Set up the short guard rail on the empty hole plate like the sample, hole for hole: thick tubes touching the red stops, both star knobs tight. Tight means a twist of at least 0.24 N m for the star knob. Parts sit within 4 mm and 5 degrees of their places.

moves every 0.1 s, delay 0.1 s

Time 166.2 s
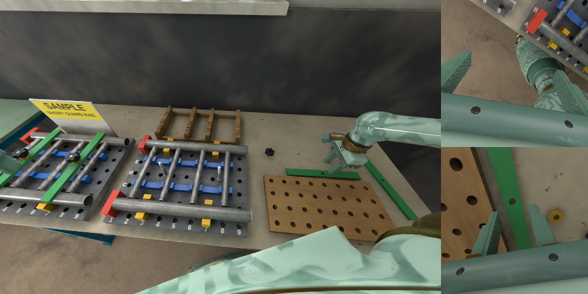C551 R609622322500600500508500600038e636532265 L404550275500600499596501526110e373503210 E485551

R499518496
R500521497
R500520500
R500517500
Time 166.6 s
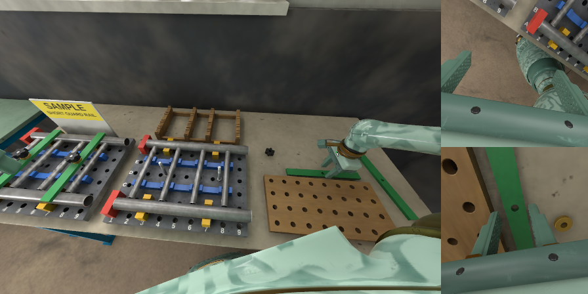C551 R609630321500600500508500600038e636535266 L404550275500600499596501526110e373503210 E485551

R500514499
R500508500500500500500
hold
hold
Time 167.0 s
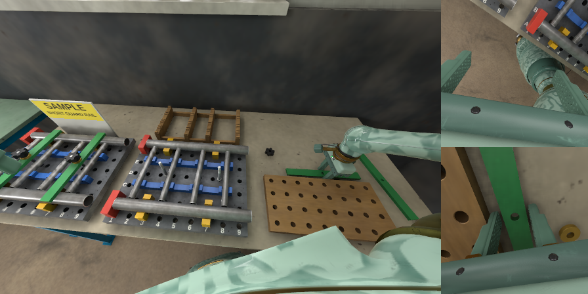C551 R609635321500600500508500600038e635538268 L404550275500600499596501526110e373503210 E485551

hold
R500499499500500500462
hold
hold
hold
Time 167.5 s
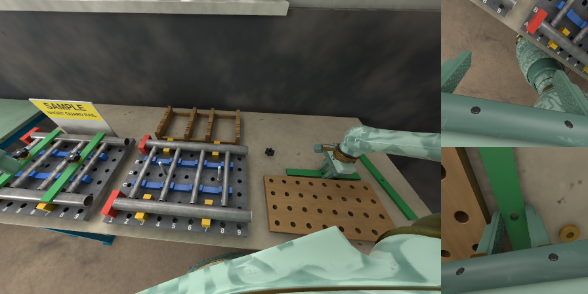C551 R609635321500600500508500600030e635538268 L404550275500600499596501526110e373503210 E485551

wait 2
R500490499
R499478499
R497464501501499500500
R491453500500497500500
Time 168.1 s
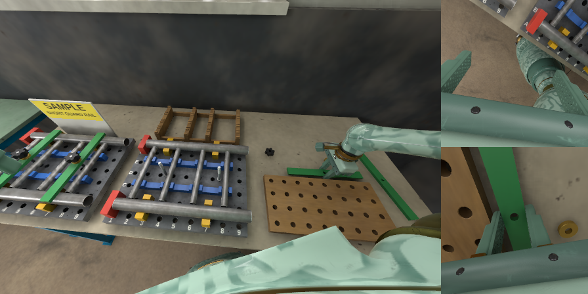C551 R608631320500600500508500600030e636536266 L404550275499600499596501526110e373503210 E485551

R476451499500493500500
R460456499500489500500
R448466498500486501500
R441476498500484501500
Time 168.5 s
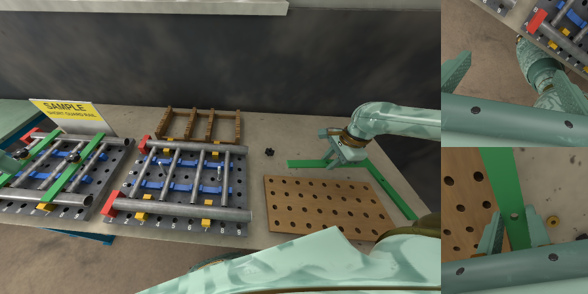C551 R599612320501600500498500600030e636531265 L404550275499600499596501526110e373503210 E485551

R437484497500482501500
R435488498500482501500
R435490498500482501500e472540543
R435490498500482501500
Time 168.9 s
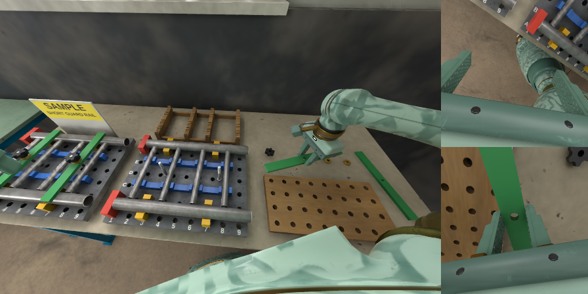C551 R573605319501600500472501596030e631547277 L404550275499600499596501526110e373503210 E485551

R436489497500482501500
R436489496500482501500
R436490497500482501500
R436490497500482501500
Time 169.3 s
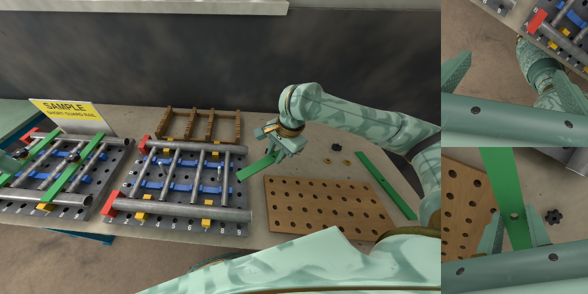C551 R545601319501600500447501585030e612558298 L404550275499600499596501526110e373503210 E485551

R437489496500482501500
R437489496500483501500e440504526
R438489496500483501500
R437490497500482501500
